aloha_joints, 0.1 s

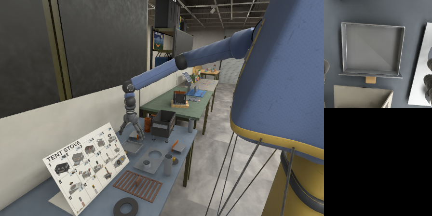R joints 75 29 -104 80 -67 -9 -45, 805 -172 127, -1 0 -100, -100 -9 1, 152, tips 0 -92 177, 15 91 178, -15 91 178. Torso joints 898. Base. Camera 182 664 721, 39 -85 -34, -90 -43 5
[1.305, 0.503, -1.814, 1.390, -1.170, -0.163, -0.779, 1.00, 0.000, -0.092, 0.177, 0.015, 0.091, 0.178, -0.015, 0.091, 0.178, 0.898, 0.000, 0.000, 0.000]

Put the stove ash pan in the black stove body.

[1.288, 0.481, -1.818, 1.347, -1.139, -0.173, -0.809, 1.00, 0.000, -0.091, 0.177, 0.015, 0.090, 0.178, -0.015, 0.090, 0.178, 0.898, 0.000, 0.000, 0.000]
